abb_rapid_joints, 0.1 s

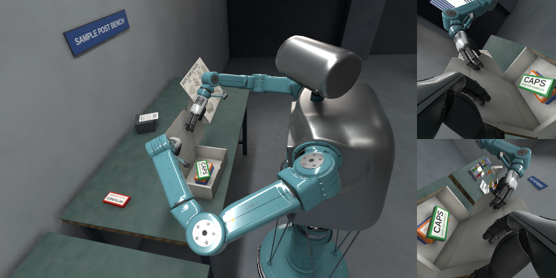R joints 79 40 -56 96 91 -65 -40, 563 -107 1002, 27 13 -95, 11 98 17, 62, tips 14 7 124, 21 84 125, 4 85 125. L joints 78 41 -55 96 92 -65 -41, 563 119 1002, 28 -13 -95, -12 98 -17, 53, tips 14 -14 125, 21 -82 126, 5 -83 125. Torso joints 256. Base. Camera 164 692 1604, 31 -73 -61, -94 -32 -10
T_ROB_R: MoveAbsJ [78.7,39.8,-55.8,95.7,91.1,-64.8,-39.7], vmax, fine, tool0;
T_ROB_R: g_MoveTo 62.3;
T_ROB_R: Set_thumb [13.6,7.3,124.2];
T_ROB_R: Set_index [21.2,83.7,125.4];
T_ROB_R: Set_middle [4.3,85.5,125.1];
T_ROB_L: MoveAbsJ [78.0,41.2,-54.7,96.0,91.6,-65.2,-40.7], vmax, fine, tool0;
T_ROB_L: g_MoveTo 53.3;
T_ROB_L: Set_thumb [14.0,-14.1,124.6];
T_ROB_L: Set_index [21.0,-81.5,126.0];
T_ROB_L: Set_middle [4.5,-83.3,125.3];
Set_torso [256.0];
Set_base [0.0,0.0,0.0];

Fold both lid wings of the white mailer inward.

T_ROB_R: MoveAbsJ [79.3,40.3,-58.5,103.9,78.1,-61.8,-19.4], vmax, fine, tool0;
T_ROB_R: g_MoveTo 53.6;
T_ROB_R: Set_thumb [15.1,13.6,124.3];
T_ROB_R: Set_index [21.2,81.2,125.4];
T_ROB_R: Set_middle [4.5,83.0,125.1];
T_ROB_L: MoveAbsJ [78.4,41.9,-57.3,104.5,78.8,-61.7,-20.4], vmax, fine, tool0;
T_ROB_L: g_MoveTo 43.2;
T_ROB_L: Set_thumb [15.2,-19.9,124.3];
T_ROB_L: Set_index [21.0,-77.8,125.0];
T_ROB_L: Set_middle [4.0,-77.5,124.3];
Set_base [0.1,0.0,0.0];
